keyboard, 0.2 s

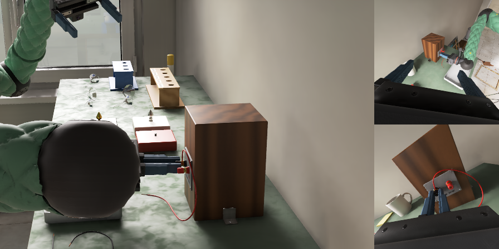R -24 449 1115, 98 6 17, 14 29 -95, 11. L -211 202 1374, 61 46 -64, -78 21 -59, 110. Base. Camera 537, 0 31 95, 100 0 0

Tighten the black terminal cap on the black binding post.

R> i23 e1 j4 x11
